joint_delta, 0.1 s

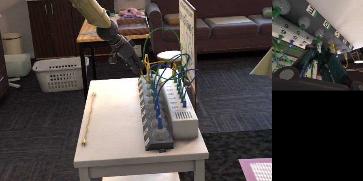R joints 137 4 11 101 -17 -1 10, 888 -112 980, 57 20 -80, -18 98 11, 13. Torso joints 621. Base. Camera 303 -1840 1515, 30 90 -33, 94 -33 -6

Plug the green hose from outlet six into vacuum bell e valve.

R488514476512456592455494
